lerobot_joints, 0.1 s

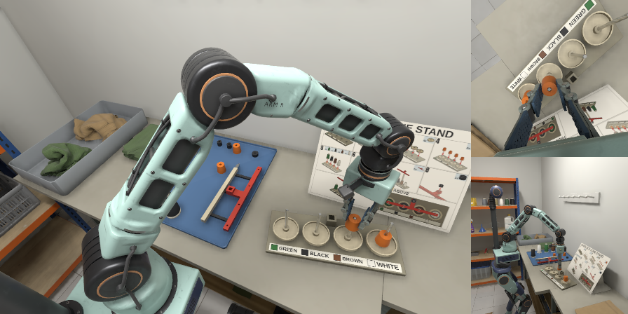R joints 46 38 -13 88 10 56 -35, 348 -448 140, -1 1 -100, 44 90 0, 31. Torso joints 352. Base. Camera -94 -318 757, 67 29 -68, 29 -95 -11
{"j1.pos": 45.5, "j2.pos": 38.0, "j3.pos": -13.1, "j4.pos": 87.5, "j5.pos": 9.6, "j6.pos": 56.1, "j7.pos": -35.1, "grip.pos": 23, "t1.pos": 351.9, "forward.pos": 0.0, "left.pos": 0.0, "turn_left.pos": 0.0}

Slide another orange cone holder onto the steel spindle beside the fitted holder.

{"j1.pos": 45.9, "j2.pos": 40.8, "j3.pos": -12.5, "j4.pos": 89.1, "j5.pos": 10.2, "j6.pos": 51.6, "j7.pos": -35.5, "grip.pos": 19, "t1.pos": 351.9, "forward.pos": 0.1, "left.pos": -0.1, "turn_left.pos": 0.0}
